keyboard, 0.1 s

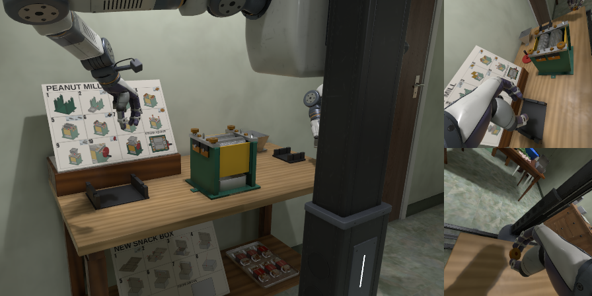R 397 403 1307, -1 100 0, 14 0 -99, 21, tips 15 28 124, 23 64 125, 7 63 125, -10 42 56, -22 42 51. L -269 223 1027, 0 100 0, -29 0 -96, 38, tips 15 -20 125, 24 -73 125, 6 -73 125, -10 -40 66, -21 -39 59. Base. Camera 1261, 0 28 96, 100 -1 0

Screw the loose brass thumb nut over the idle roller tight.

R> a22 r12 s10 q2 x15 L> d13 f2 w14 q2
